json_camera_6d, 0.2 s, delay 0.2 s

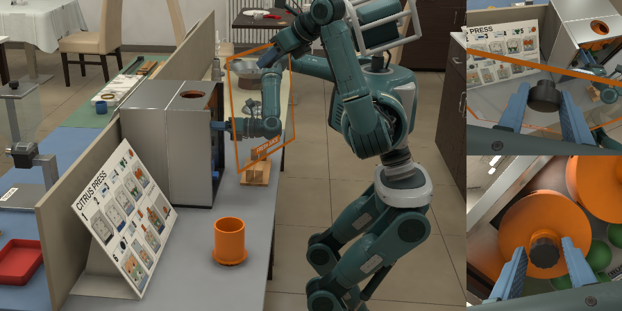R -82 -96 1820, -99 -5 12, 11 9 99, 42. L 82 -230 1374, -60 43 68, 59 -33 73, 35. Base. Camera 1685, -1 -91 -41
{"right": {"position": [-0.082, -0.096, 1.820], "rotation": [0.057, -0.995, 0.079, 0.114, 0.085, 0.990], "gripper": 0.042}, "left": {"position": [0.082, -0.230, 1.374], "rotation": [-0.539, -0.841, 0.053, 0.591, -0.332, 0.735], "gripper": 0.035}, "base": [0.000, 0.000, 0.000]}

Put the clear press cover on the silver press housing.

{"right": {"position": [-0.083, -0.096, 1.820], "rotation": [-0.019, -0.869, -0.495, 0.129, -0.493, 0.860], "gripper": 0.042}, "left": {"position": [0.083, -0.232, 1.373], "rotation": [-0.537, -0.842, 0.051, 0.591, -0.332, 0.735], "gripper": 0.000}, "base": [0.000, 0.000, 0.000]}
